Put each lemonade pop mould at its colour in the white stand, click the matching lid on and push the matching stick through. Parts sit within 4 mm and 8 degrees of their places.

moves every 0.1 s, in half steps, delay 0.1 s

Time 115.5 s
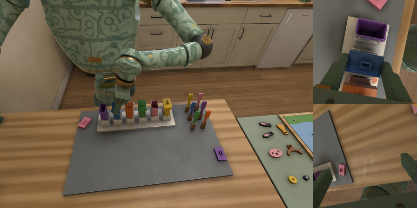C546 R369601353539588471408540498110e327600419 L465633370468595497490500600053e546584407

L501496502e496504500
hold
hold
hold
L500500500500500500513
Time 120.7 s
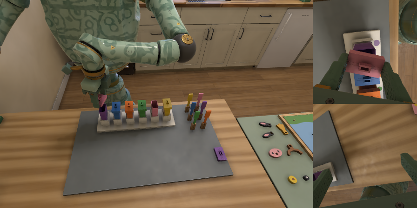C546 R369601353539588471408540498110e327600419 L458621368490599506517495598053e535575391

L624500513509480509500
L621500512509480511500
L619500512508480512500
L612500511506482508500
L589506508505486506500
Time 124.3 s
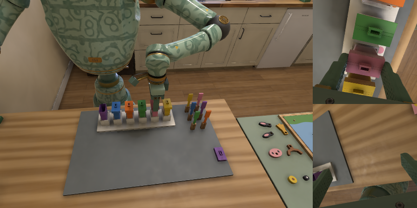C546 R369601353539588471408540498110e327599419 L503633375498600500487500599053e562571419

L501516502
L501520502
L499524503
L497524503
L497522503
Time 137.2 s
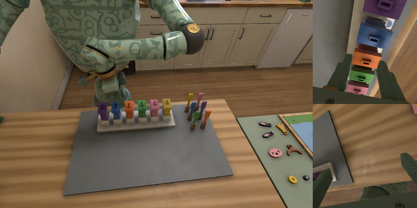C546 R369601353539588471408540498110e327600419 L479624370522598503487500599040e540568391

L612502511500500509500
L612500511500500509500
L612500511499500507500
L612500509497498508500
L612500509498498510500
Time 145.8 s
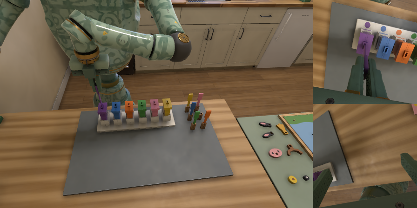C546 R369601353539588471408540498110e327600419 L452609368500600502599500512006e521574383

hold
L500502500
L500516500
L498534501
L501552502e495550522
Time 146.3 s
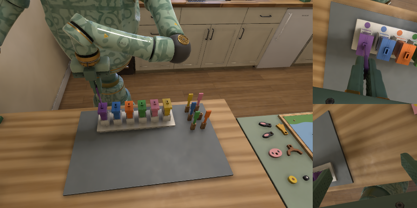C546 R369601353539588471408540498110e327600419 L452613368500600502599500512006e520577384

L501562502e493560529
L501556502e493550527
L501542502e495536522
L499524503
L498512501
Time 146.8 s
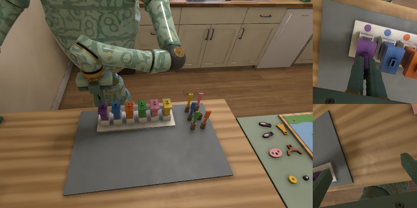C546 R369601353539588471408540498110e327599419 L452625368499600502599500512006e519588391

L500506500
hold
hold
hold
L500500500
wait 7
L500500500500500500514
hold
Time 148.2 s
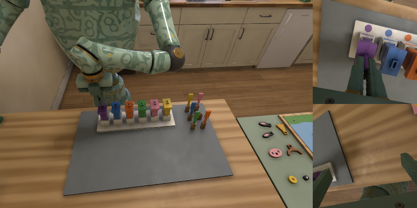C546 R369601353539588471408540498110e327600419 L452626368499600502599500512006e519589391

hold
hold
L501496502
L501484502
L501472502
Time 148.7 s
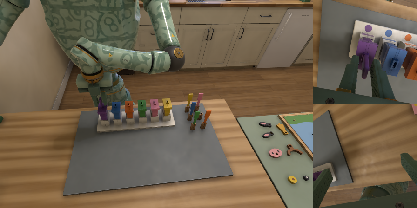C546 R369601353539588471408540498110e327600419 L452625368499600502599500512020e519588390

L500458500
L503452501
L514466502500492500500
L532486503500482500503
L561496504500470500500
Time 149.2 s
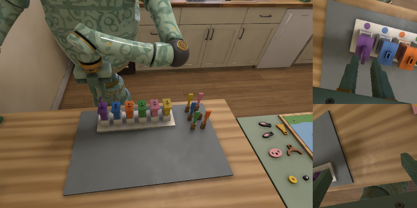C546 R369601353539588471408540498110e327600419 L454616368499600501599500517020e524579387

L586500506500458500500e576494538
L604500508500448500500e589492552
L612500511502444499504e593484561
L612500511501444497500e589478567
L615500508499442498500
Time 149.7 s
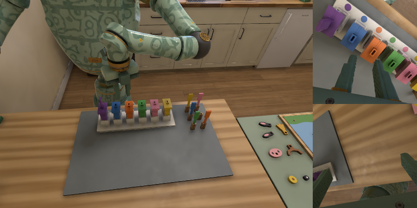C546 R369601353539588471408540498110e327600419 L483616370499600501578501562027e547576402

L613500509499444498500
L616500510502444499500
L613500509502444499500
L615500508501442497500
L616500510499442498500
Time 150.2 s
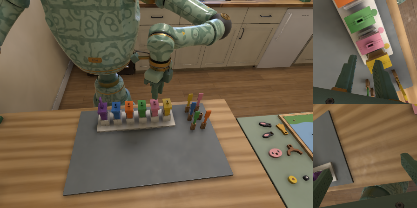C546 R369601353539588471408540498110e327600419 L515616372499600501535500594027e566565424

L614506510499444498500
L605520510501448497500
L591532508501456497500
L564534506499468498500
L537528505499482498500
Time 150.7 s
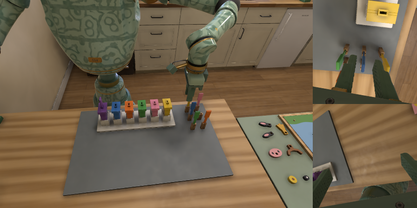C546 R369601353539588471408540498110e327600419 L539621374500600500493499600027e572556438

L517516503500492500500
L504504500
hold
hold
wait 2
L498498501
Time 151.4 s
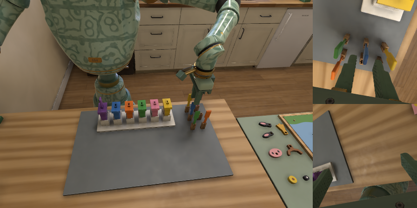C546 R369601353539588471408540498110e327599419 L543624374499600500487500599027e572555439

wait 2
L498502501
L499518503
L502536504502500499500
L501544502
L500540500
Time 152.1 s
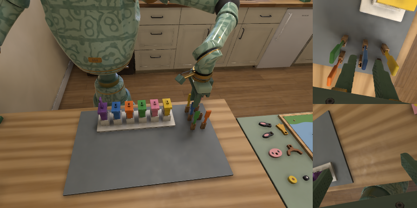C546 R369601353539588471408540498110e327599419 L543631374500600501487499599027e571558438

L501526502
hold
hold
hold
L500498500500500500473
hold
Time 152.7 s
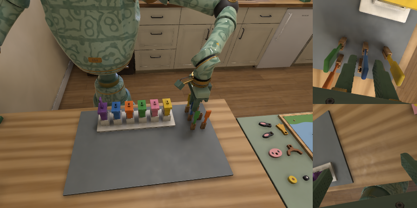C546 R369601353539588471408540498110e327599419 L543634374500600501487499599027e571559438

hold
hold
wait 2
L500492500
L500480500
L500456500
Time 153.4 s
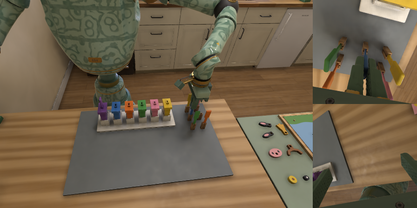C546 R369601353539588471408540498110e327599419 L543633374500600501487499599006e571559438

L500428500
L494406501500496500500
L480394500500488500500
L460402498500476500500
L432420495501462502500
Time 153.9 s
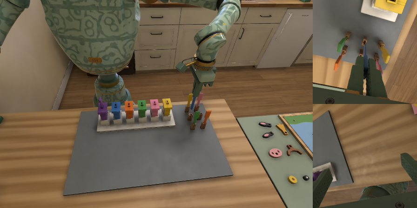C546 R369601353539588471408540498110e327599419 L538608374500600500477500597006e572552438

L410448494503450501500
L396476494502442499500
L390492494500438500500
L390496494501436502500
L392498493501436502500
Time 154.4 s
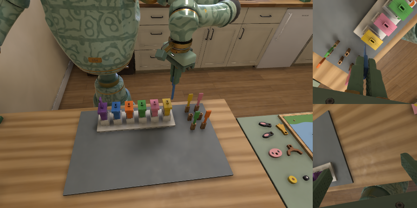C546 R369601353539588471408540498110e327599419 L514601373500600501435500576006e565559419

L390500494500436500500
L390500494498438501500
L390498494498438501500
L393498495501438502500
L395498494501438502500e425490426
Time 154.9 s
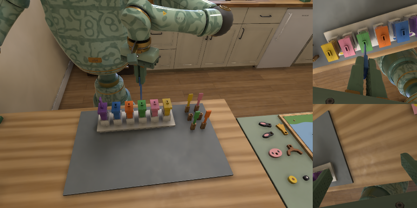C546 R369601353539588471408540498110e327599419 L484601371500600500404500527006e549557396

L410502494498446501500e430496441
L432508495498460501500
L458514499499474503500
L482522499
L494520501
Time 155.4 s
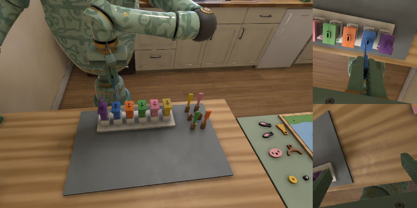C546 R369601353539588471408540498110e327599419 L466604370500600500401500489006e536557386

hold
L501502502
hold
hold
hold
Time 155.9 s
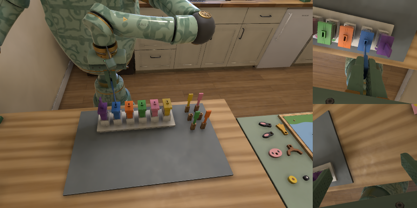C546 R369601353539588471408540498110e327599419 L465605370500600500401500489006e536558386

hold
L502498499500498500500
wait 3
L498502501502502499500
L497504497
L498508495502502499500
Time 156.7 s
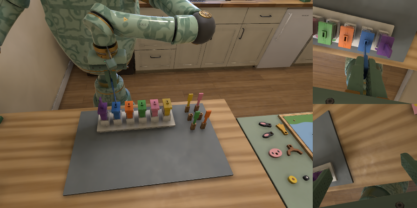C546 R369601353539588471408540498110e327599419 L465605370500600501401500489006e536558386

L498510496
L500510500
L501510502
L501510502
L501506502
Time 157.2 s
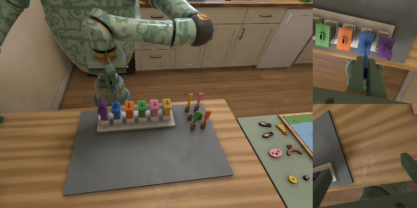C546 R369601353539588471408540498110e327599419 L465608369500600501401500490006e535560386

hold
hold
L500516500
L500536500
L501554502
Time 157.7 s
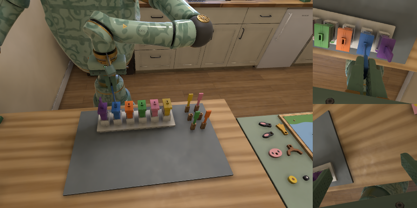C546 R369601353539588471408540498110e327599419 L465613369500600501401500490006e535563387

L501562502e498550514
L501554502e495546513
L501542502e494534511
L500526500
L500512500
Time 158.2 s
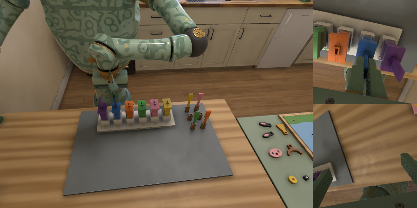C546 R369601353539588471408540498110e327599419 L465625369500600502401500490006e535573390

hold
L501504502
hold
hold
L500500500500500500500
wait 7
L500500500500500500514
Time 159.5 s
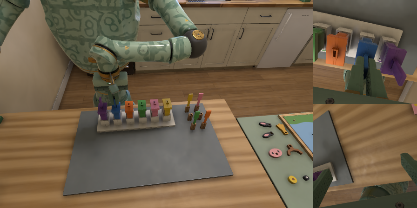C546 R369601353539588471408540498110e327600419 L465626369500600501401500490006e535573390

hold
hold
hold
L501496502
L501486502502500499500
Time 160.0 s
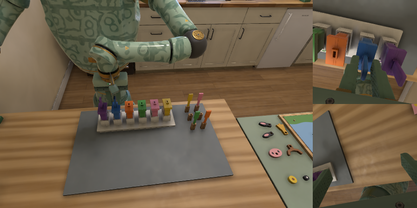C546 R369601353539588471408540498110e327600419 L465626369500600501401500490020e535573390

L501474502
L498458501
L503452501
L515466500500494500500
L532486499500482500503
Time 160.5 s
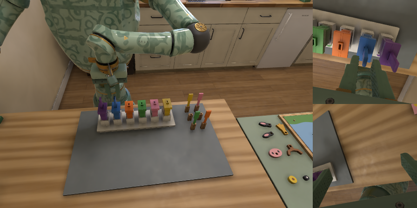C546 R369601353539588471408540498110e327599419 L466616369500600501401500488020e536566388

L560496497500468500500
L585500495500458500503e566492549
L603500496500448500500e575490565
L612500496500442500500e574484572
L615500492499442498500
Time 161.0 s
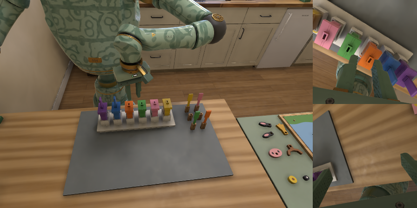C546 R369601353539588471408540498110e327600419 L490616368499600501415500448025e554562403

L613500493499444498500
L613500493499442498500
L614500495499442498503
L618498494500442500500
L613498493500444500500
